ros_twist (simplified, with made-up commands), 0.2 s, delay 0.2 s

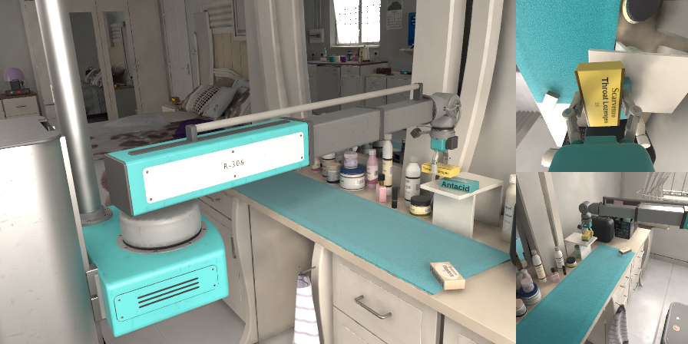R 946 110 206, 0 0 -100, 99 12 0, 49. Camera -170 -754 625, 47 83 -29, 86 -51 -6

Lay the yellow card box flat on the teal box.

twist: {linear: {x: 0.039, y: -0.049, z: 0.004}, angular: {x: 0.01, y: -0.02, z: 0.09}}
gripper: {position: 0.046}
